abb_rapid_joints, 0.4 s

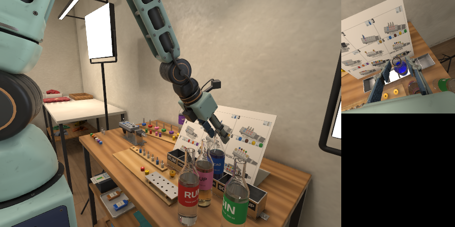R joints 13 17 5 133 10 -9 -10, 550 -77 211, 64 -10 -76, -16 -99 0, 50. Torso joints 447. Base. Camera 64 -385 422, 64 73 -24, 75 -66 1
MoveAbsJ [13.3,16.6,5.4,132.5,9.7,-9.4,-9.8], vmax, fine, tool0;
g_MoveTo 49.8;
Set_torso [446.5];
Set_base [0.0,0.0,0.0];

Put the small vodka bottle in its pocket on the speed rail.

MoveAbsJ [6.8,15.0,-0.4,125.3,12.2,-0.7,-11.5], vmax, fine, tool0;
Set_base [0.0,0.1,0.0];
